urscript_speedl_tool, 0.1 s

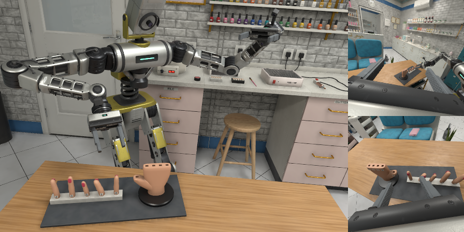R -186 488 728, 36 61 -70, -89 1 -45, 70. L 329 153 1034, -64 7 -76, -76 7 65, 110. Base. Camera 651, 3 45 89, 100 -6 0

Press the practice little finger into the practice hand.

speedl(in_tool([-0.082, -0.008, 0.020, -0.24, -0.15, 0.19]), a=5) # right
rq_move(93) # right
speedl(in_tool([0.000, 0.000, 0.000, 0.00, 0.00, 0.00]), a=5) # left
rq_move(0) # left
set_base([0.000, 0.000, 0.00])
